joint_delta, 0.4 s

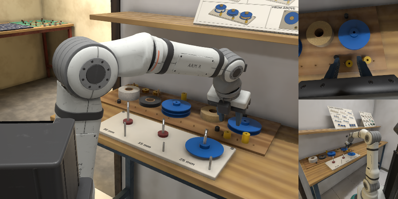R joints 63 3 99 14 51 -30, 344 -452 64, 38 -31 -87, -63 -77 0, 43. Torso joints 121. Base. Camera -397 -123 438, 92 -9 -38, -9 -100 3

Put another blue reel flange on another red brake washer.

R488610364490518522500 B500500500
